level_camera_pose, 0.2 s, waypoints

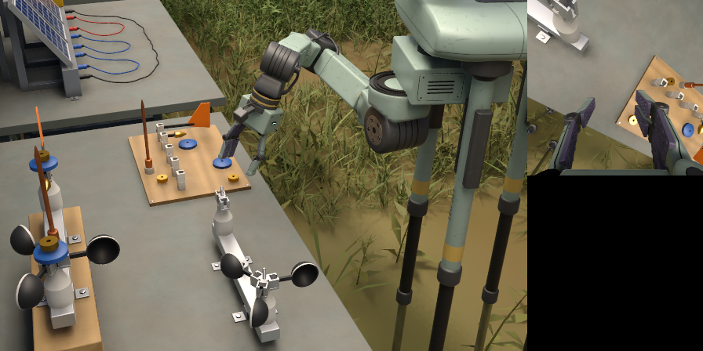R -58 740 1324, -36 93 -4, -74 -26 62, 64. Base. Camera 859, 0 51 86, 100 1 0
R485685581464593496426474562064 B500500500

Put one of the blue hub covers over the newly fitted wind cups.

R482689594471596500419476554064
